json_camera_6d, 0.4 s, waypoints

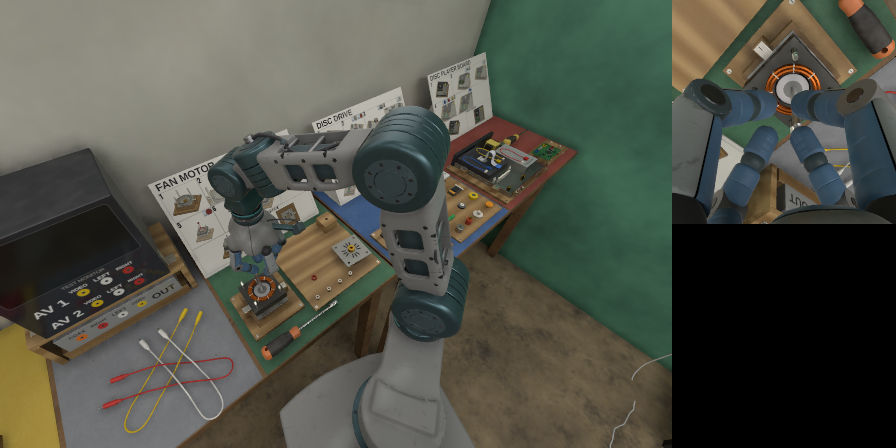R -172 92 694, -2 68 74, -77 46 -44, 23, tips 0 -21 158, 21 0 157, 0 21 157, -20 0 157. Base. Camera 1563, 0 -66 -75
{"arm": {"position": [-0.172, 0.092, 0.694], "rotation": [0.638, 0.576, -0.512, -0.770, 0.460, -0.442], "gripper": 0.023, "thumb": [0.000, -0.021, 0.158], "index": [0.021, 0.000, 0.157], "middle": [0.000, 0.021, 0.157], "ring": [-0.020, 0.000, 0.157]}, "base": [0.000, 0.000, 0.000]}

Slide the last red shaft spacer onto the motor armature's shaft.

{"arm": {"position": [-0.067, 0.112, 0.814], "rotation": [0.639, 0.574, -0.512, -0.769, 0.474, -0.428], "gripper": 0.024, "thumb": [0.000, -0.021, 0.157], "index": [0.022, 0.000, 0.158], "middle": [0.000, 0.022, 0.158], "ring": [-0.021, 0.000, 0.158]}, "base": [0.000, 0.000, 0.000]}
